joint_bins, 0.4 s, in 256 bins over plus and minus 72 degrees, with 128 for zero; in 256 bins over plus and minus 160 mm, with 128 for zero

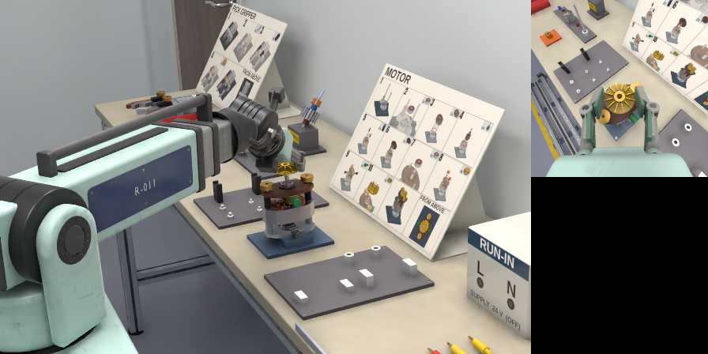R joints -36 87 32 31 19 -37 157, 586 449 156, 51 61 -61, 77 -64 0, 49. Torso joints 640. Base. Camera -27 -997 729, 34 87 -36, 92 -39 -6

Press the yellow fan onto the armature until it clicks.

127 128 128 128 126 129 129 106 128 128 128 128
